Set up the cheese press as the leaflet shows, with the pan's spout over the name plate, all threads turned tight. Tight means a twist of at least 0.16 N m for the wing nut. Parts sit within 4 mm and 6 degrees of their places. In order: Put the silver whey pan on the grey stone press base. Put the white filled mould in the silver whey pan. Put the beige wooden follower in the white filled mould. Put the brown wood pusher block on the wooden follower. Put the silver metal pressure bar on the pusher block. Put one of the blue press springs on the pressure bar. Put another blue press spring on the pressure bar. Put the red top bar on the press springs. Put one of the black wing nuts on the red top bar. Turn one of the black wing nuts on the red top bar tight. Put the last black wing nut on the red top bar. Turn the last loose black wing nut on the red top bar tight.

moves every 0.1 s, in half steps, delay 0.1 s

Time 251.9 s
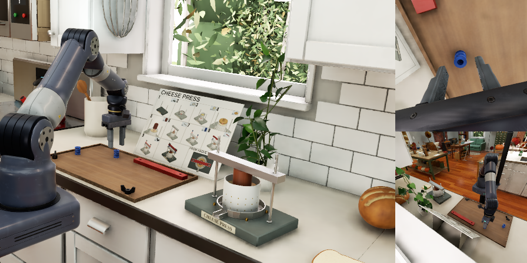C514 R426625657500600500437500423038e411522586

R502536496
R500532496
R500524496
R500516498
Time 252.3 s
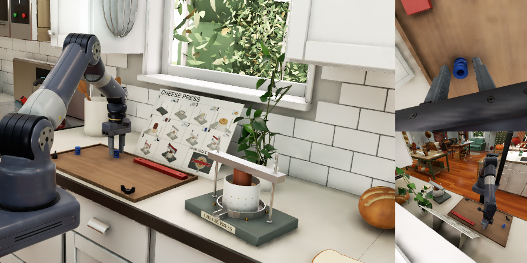C514 R427631657500600500437500423038e411525588

R500506498
hold
hold
R500498496500500500462
hold
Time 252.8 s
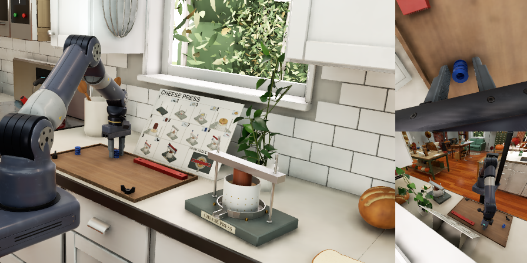C514 R426633657500600500437500423038e411526589

hold
hold
hold
hold
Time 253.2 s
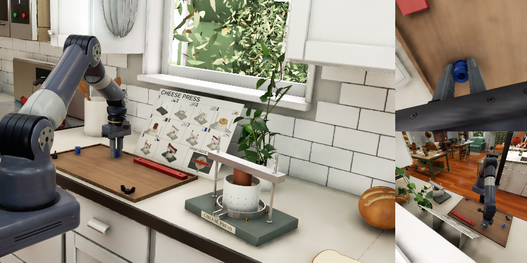C514 R426633657500600500437500423021e411526589

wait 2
R506480492500498500500
R514460484500494500500
R531448463502490500500
R550448443500486500500
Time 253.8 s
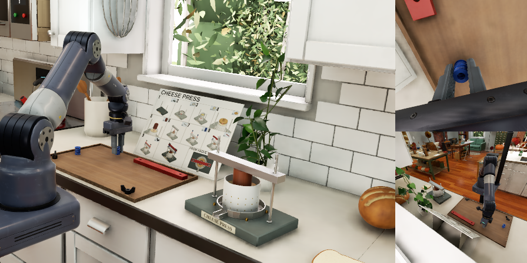C514 R430626653500600500440500420021e413520584

R560450434500486500500
R562454430500486500500
R564454426498486500500
R566456426498486500500
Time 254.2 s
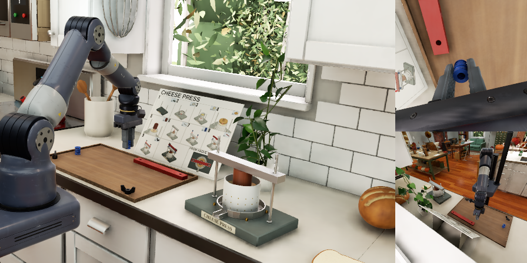C514 R445614637500600500451500413021e418510573

R566460428500484500500
R566460426500484500500
R566460426498486500500
R566460426498486500500
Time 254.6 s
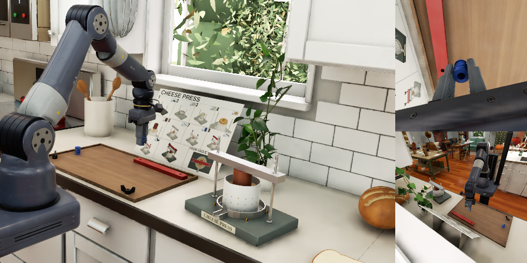C514 R460606621500600500461500408021e422503561

R566460424500486500500
R564460426500486498500
R564460426498486498500
R566460428498486500500
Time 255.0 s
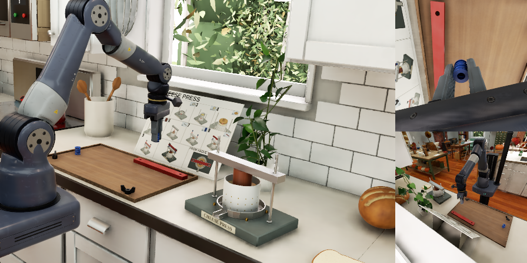C514 R472598607500600500470500405021e425498550

R566460428500484500500
R564460428500484500500
R564460428498486500500
R566462426498486500500
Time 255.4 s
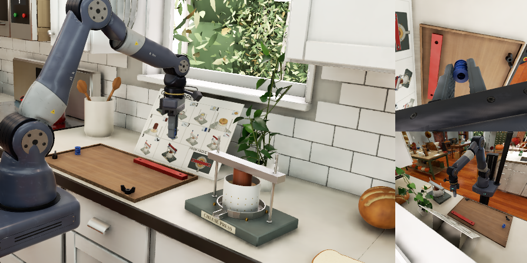C514 R487590591500600500482500402021e428496542

R566462428500486498500
R566460426500486498500
R564460426498486500500
R564460428498486500500
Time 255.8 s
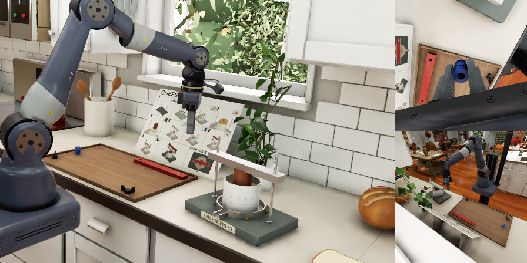C514 R502581575500600500493500400021e432496535

R564460428500486500500
R562462428500486500500
R564462428500486500500
R566462428498484498500
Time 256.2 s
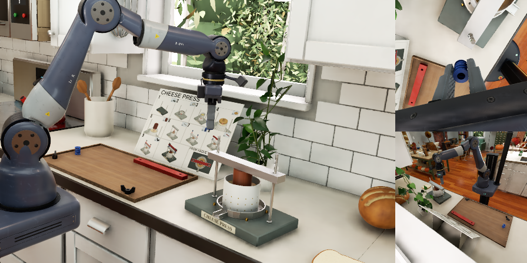C514 R518571557500600501505501400021e438498530

R564464428498484498500
R564466428500486500500
R564472426500486500500
R564478428500486500500
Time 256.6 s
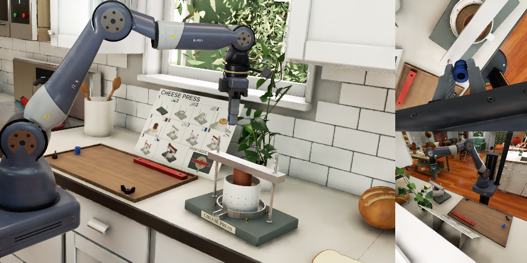C514 R531565543500600500516501401021e448503525

R552496442498488500500
R537514457498492500500
R519512477500496498500
R504502494500498498500
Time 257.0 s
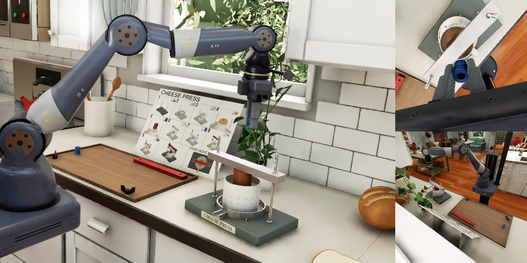C514 R540566533500600500522500403021e456509522

hold
hold
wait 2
R496498500
R494500500
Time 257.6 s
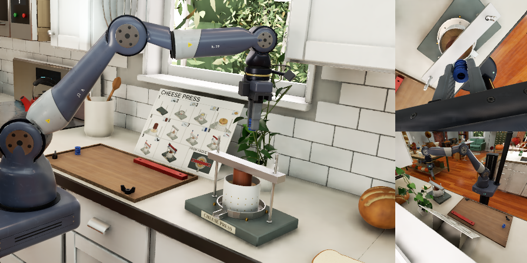C514 R540566533500600500523500403021e456509522

hold
hold
hold
R498498500 B500496500
B499483500
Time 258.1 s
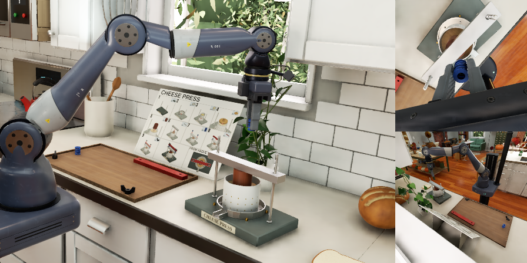C514 R540566533500600500523500403021e456509522

B497468500
B496458500
B496457500
B497464501
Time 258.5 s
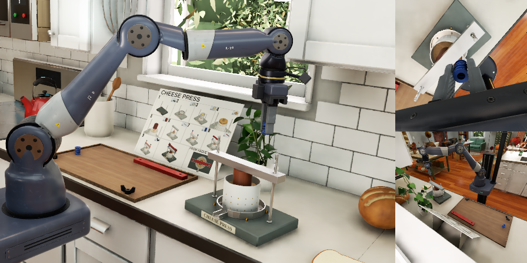C514 R552567521500600500523500403021e468509510

B498478501
hold
hold
hold
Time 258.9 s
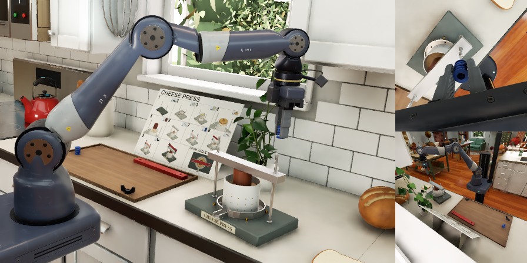C514 R556566518500600500523500403021e472509507

hold
hold
hold
hold
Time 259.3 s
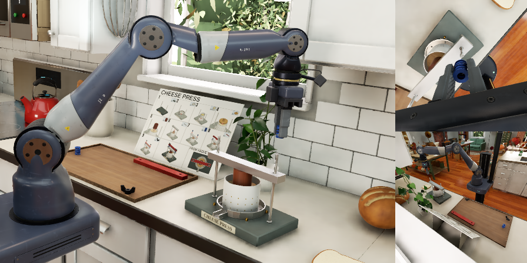C514 R556566518500600500523500403021e472509507

R496516498
R494534498
R496542498
R498536498
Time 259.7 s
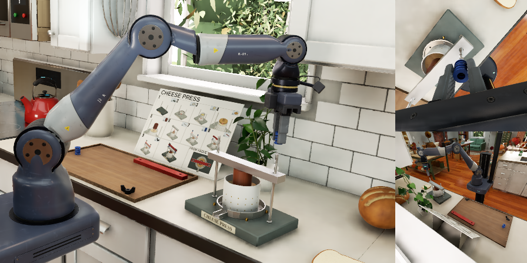C514 R556573518500600500523500403021e472509507

R498522498
hold
hold
hold
hold
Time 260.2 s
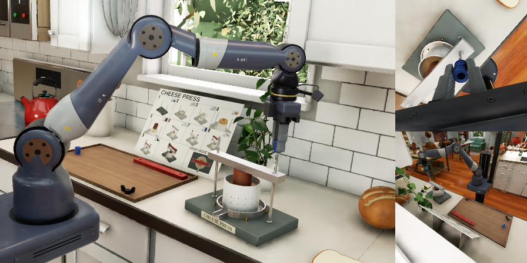C514 R555576517500600500523500403021e472509507

R498502500
R498504500
R498506500
R498508500
R498510498
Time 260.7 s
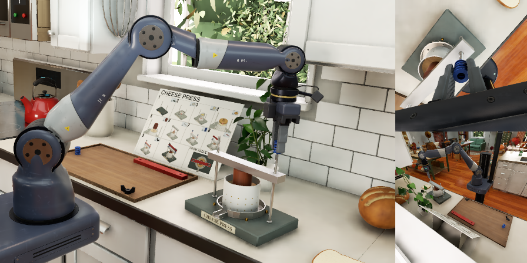C514 R555577518500600500523500403021e472509507

R498510498
R498506500
hold
hold
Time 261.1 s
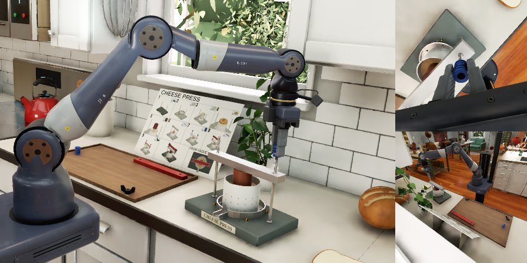C514 R555579518500600500523500403021e472509507

R498502498
R498518498
R498536500
R498544500
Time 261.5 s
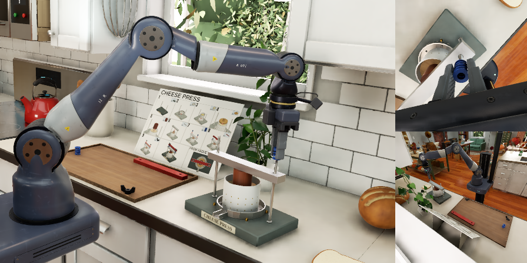C514 R555585518500600500523500403021e473510507

R498542500
R498530500
R498518500
R498506500
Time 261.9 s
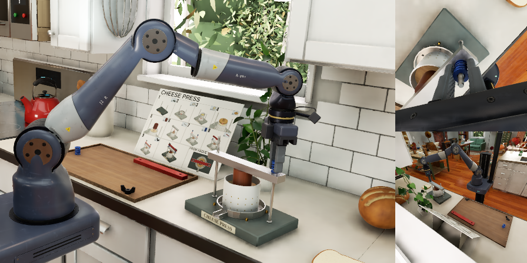C514 R555591518500600500523500403021e474511507

hold
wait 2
R498500500500500500512
hold
hold
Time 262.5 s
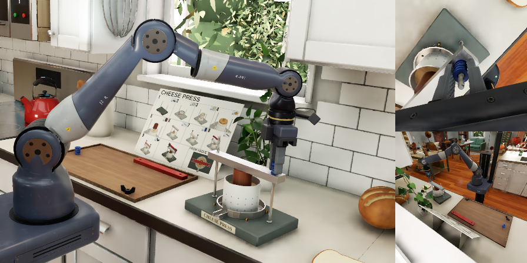C514 R555591518500600500523500403033e474511507

hold
hold
hold
R498478498500500500505
R496452500
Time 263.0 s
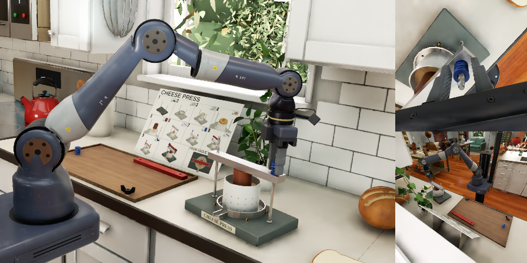C514 R555588518500600500523500403038e474511507

R492426504
R484412512
R465416527
R447430542500498500500
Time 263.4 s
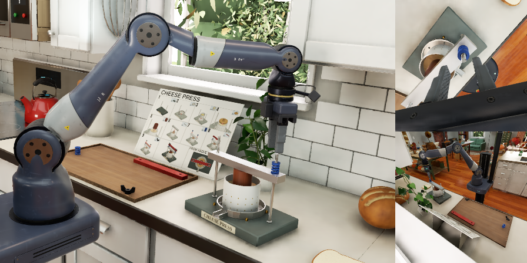C514 R552572521500600500523500403038e468506508

R432456556
R422480564500498500500
R420502566
R418514568
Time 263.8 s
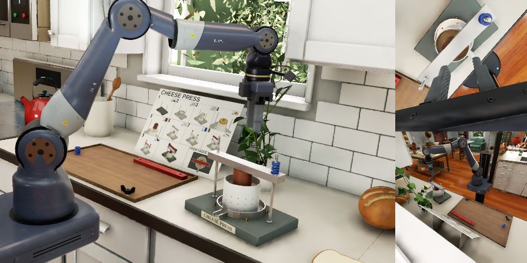C514 R533567536501600500524499403038e455497511

R420522566500498502500
R422524564
R422526564502498500500
R422526564502498500500
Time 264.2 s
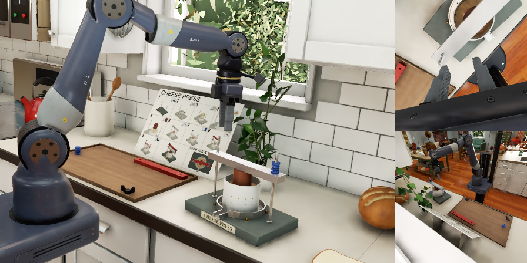C514 R518572549500600500525499403038e444493514

R422526566
R422528566500498500500
R422528566
R422528566502498502500
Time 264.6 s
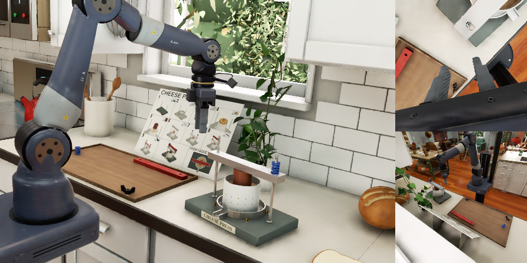C514 R499579566501600499527499404038e436491518

R422526564502498502500
R424526564502498500500
R422528564
R422528564500498502500
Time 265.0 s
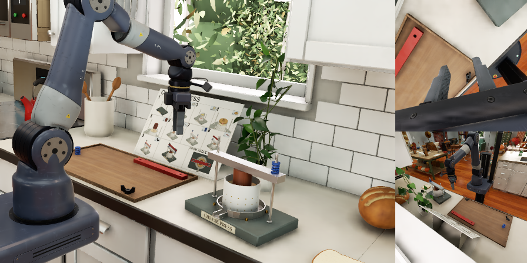C514 R482586580501600500528499404038e432490522

R424528564
R424528564502498500500
R424526564502498500500
R424526564
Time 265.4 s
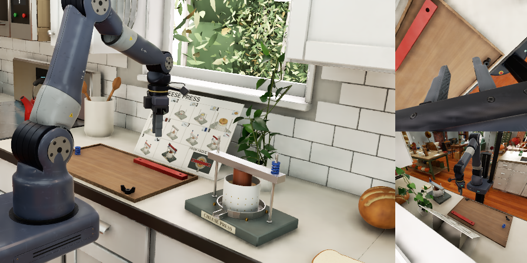C514 R465592595501600499529499404038e429492529

R424526566502498502500
R422528564
R422528564502498500500
R424526564
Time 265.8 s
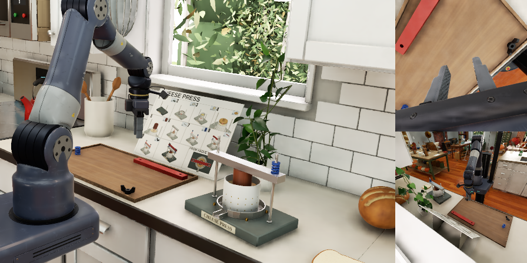C514 R448598609501600500530500405038e425496539

R424526564500498500500
R422528564500498502500
R424528562502498502500
R422526564
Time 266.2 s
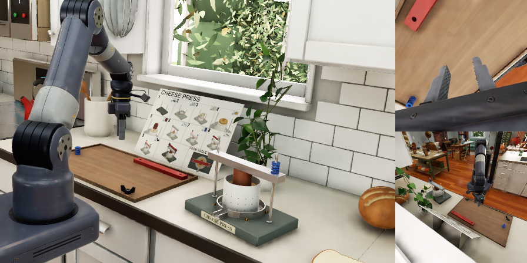C514 R433604622500600499531499405038e420502551

R422526564502498500500
R422528564
R424526564500498502500
R424526564500498502500
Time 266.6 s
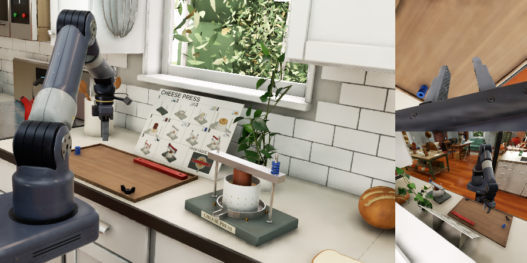C514 R413611639500600499533499406038e413511563

R424526564502498500500
R424526562502498500500
R422528562
R426528562502498500500
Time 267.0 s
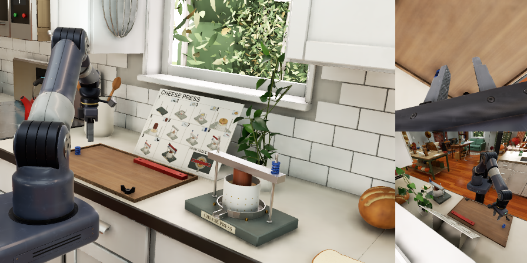C514 R398617652500600499534499406038e405525574

R438522552
R451516539
R473506519
R492500504
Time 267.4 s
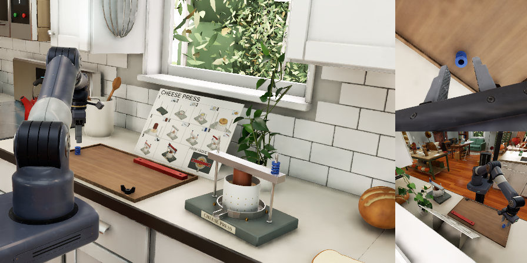C514 R388621661501600500534500406038e399537581

R500498498
hold
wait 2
R502496498
R504496496
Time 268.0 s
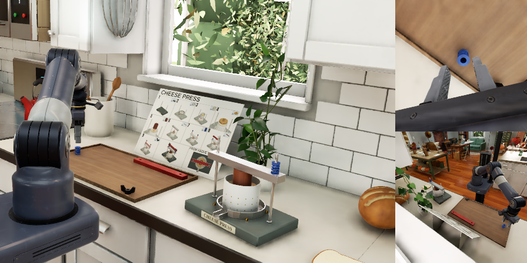C514 R388621661501600500535500406038e399537580

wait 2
R500498498
hold
R500508496
R502524494500498502500
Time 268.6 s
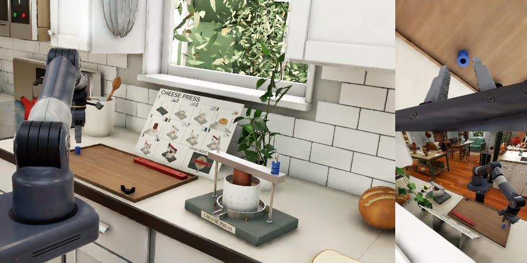C514 R388621661500600500535500406038e400536580

R502536494
R502538496
R500534496
R500526498
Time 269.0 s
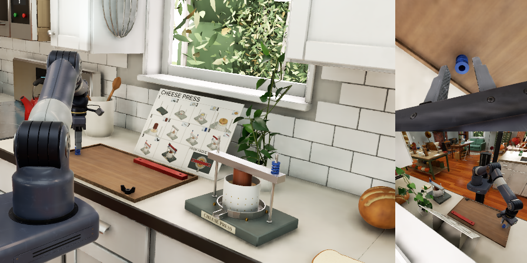C514 R388630660500600500535500406038e400540582

R500516498
R500506498
hold
hold
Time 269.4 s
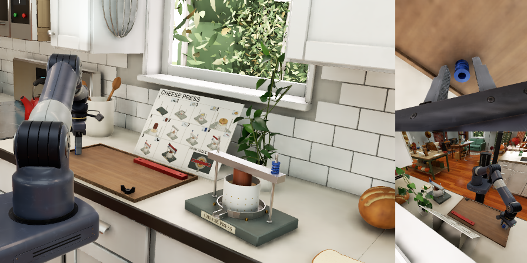C514 R388632660500600500535500406038e400541582

R500498498500500500462
hold
hold
hold
hold
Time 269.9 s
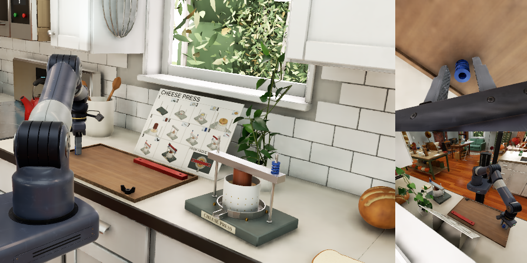C514 R388632660500600500535500406038e400541583

hold
hold
hold
hold
